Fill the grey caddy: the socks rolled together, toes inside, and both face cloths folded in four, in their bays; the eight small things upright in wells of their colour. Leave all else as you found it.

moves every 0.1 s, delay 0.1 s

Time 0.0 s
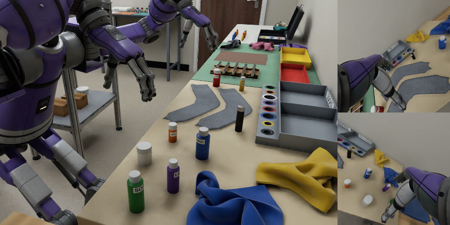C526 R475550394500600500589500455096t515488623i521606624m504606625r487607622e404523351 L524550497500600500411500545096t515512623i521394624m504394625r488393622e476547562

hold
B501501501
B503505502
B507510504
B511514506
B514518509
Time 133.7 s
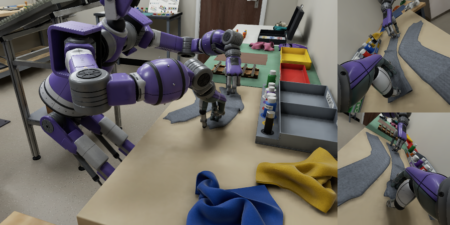C526 R533603455500600500568500574043t515519624i523577624m506577624r490540566e452555404 L563603526500600500502500600043t515482624i523423624m506425625r490460566e522576604

R500502496500495500500i500503500 L501502504500506500500i500501501
R499501495499495501500i501494502m500501501 L501501504501506500500t500493500i501502501m500501500
R499501495499494501500i501492502m500499501 L501501504501505500500t501482498i501508501m500506499r500500498
R500501496500494500500i501493502m500497501 L501501504500506500500t502473494i500511499m500511497r500500497
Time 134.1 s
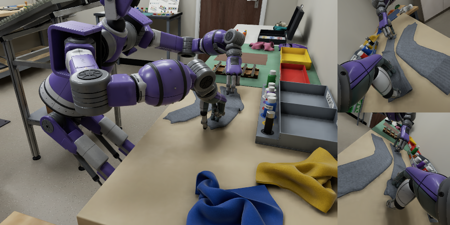C526 R533603453500600500561500579046t515519625i523580624m506580625r490540566e452556404 L564603528500600500511500599042t515480623i523421625m506425625r490460566e523576603

R499502495500495500500i500496501m500496501 L501501504500506500500t502476494i499512499m500511498r500500497
R499502495500495501500i500497501m500496501 L501501504500505500500t501490498i500508499r500500497
R499502496499496501500i500497500m500496500 L501501503501504500500t499502502i500504500m500502501r500500497
R499502497499497501500m500495500 L501501502501503500500t499507503r500500497
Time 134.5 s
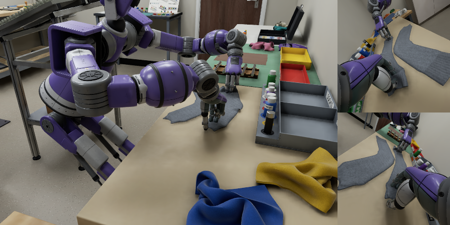C526 R532603452500600500555500584042t515519625i524575626m506578626r490540566e453557404 L564603529500600500519500598007t517456619i523432624m506437622r490460562e523576603

Lt499507503i500501500m500499501r500500497
R500502498m500496500 L501501501t499506502m500499501r500499497
Rm500496499 Lt499505502i501500500r500499499
Ri500499499 Lt500504501m500499501r500499501
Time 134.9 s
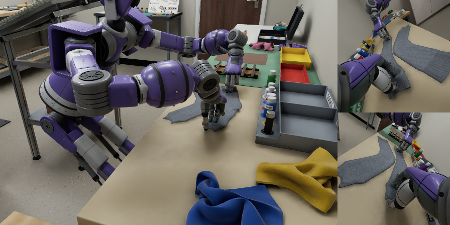C526 R532603451500600500553500585040t515519625i524574626m507575626r490540566e453557404 L564603530500600500521500598016t515464622i523431625m506436624r490459558e523575602

Rm499496499 Lt500504501m500499501r500500502
Lt500503501i500500501m500499501r500500503
Lr500501503
Ri499500500 Lm500499500
R500502499m500498500 Lm500499500r500500502
R500500499i500501501 L500500501t500501500r500500502
R500498499m500499500 L500498501
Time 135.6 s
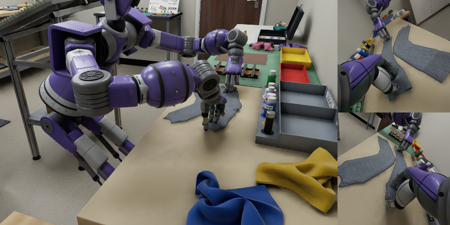C526 R532603451500600500553500585039t515519625i523573625m506573625r490540566e453557404 L564603530500600500521500598021t515469624i524430626m506434625r490459563e523575602

R500494499 L500494500500499500500
R500489500500501500500 L500489500500498500500r500500501
R500486500500502500500m500501500 L500485500500497500500t500507501m500496501r500500502
R499484500500502500500m500502500 L500483500500497500500t500511501i500496500m500492501
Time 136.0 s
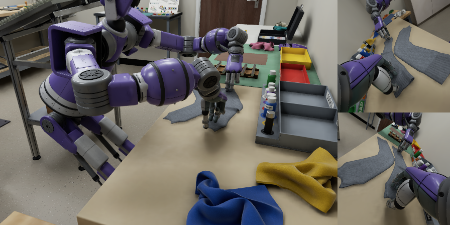C526 R532600451499600500554501584039t515519625i524574626m506573625r490540566e453556404 L564600530500600500519500598022t515469624i524430626m506434625r490459564e524574603

R500484500500502500500 L500483500500497500500
R500486500500502500500e498491499 L500486500
R500490500 L500490500500498501500
R500494500 L500493499
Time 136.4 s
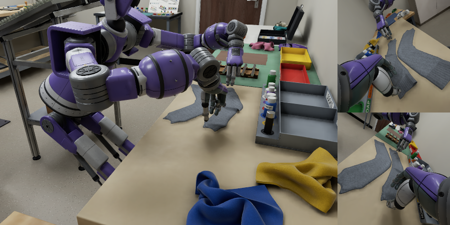C526 R532594451499600500556501583040t515519625i524574626m506574625r490540566e453553404 L564593530500600500515500599038t515480625i524426626m506426626r490459566e524572603

R500497500
L500499500
R500500500500501500500
hold
